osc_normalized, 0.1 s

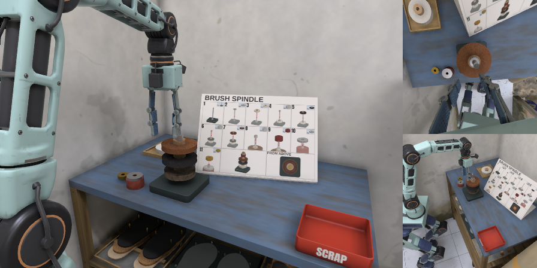R 424 216 209, 0 0 -100, 52 -85 0, 55. Base. Camera 22 -424 443, 61 72 -31, 76 -65 0

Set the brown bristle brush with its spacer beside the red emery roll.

[0.017, -0.029, 0.001, -0.005, 0.001, -0.036, 0.20, 0.000, 0.000, 0.000]
